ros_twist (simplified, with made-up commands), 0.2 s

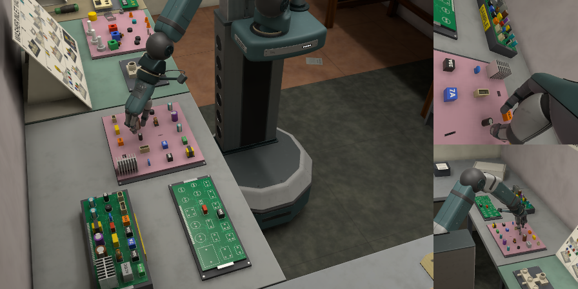R 370 -547 62, -11 -9 -99, 64 -77 0, 11, tips 15 28 124, 15 65 126, 6 43 74. Base. Camera 1404 -674 909, -70 25 -67, 34 94 0

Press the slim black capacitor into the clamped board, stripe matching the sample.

twist: {linear: {x: 0.002, y: -0.001, z: -0.085}, angular: {x: 0.00, y: 0.00, z: 0.00}}
gripper: {position: 0.011}
thumb: {thumb_x: 0.000, thumb_y: 0.000, thumb_z: 0.000}
index: {index_x: 0.000, index_y: 0.000, index_z: 0.000}
middle: {middle_x: 0.000, middle_y: 0.000, middle_z: 0.000}
cmd_vel: {linear: {x: 0.000, y: 0.000}, angular: {z: 0.00}}
